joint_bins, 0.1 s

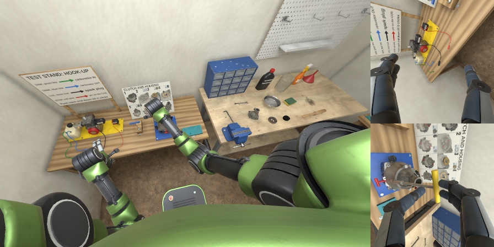R joints -32 25 86 -6 -103 26, 650 62 1146, 76 4 -65, 65 7 76, 26, tips 0 -22 145, 12 21 147, -12 21 146. L joints 26 -15 134 0 -109 0, 425 386 1147, 69 33 -65, -58 -28 -76, 126, tips 0 75 145, 12 -74 147, -12 -74 147. Torso joints 842. Base. Head -12 58. Camera 100 -13 1834, 52 -11 -85, -21 -98 0

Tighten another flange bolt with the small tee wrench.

128 131 124 128 128 127 53 128 128 128 128 128 128 128 128 128 128 128 128 128 128 128 255 128 128 128 128 128 128 128 128 128 128 128 128 128 128 128
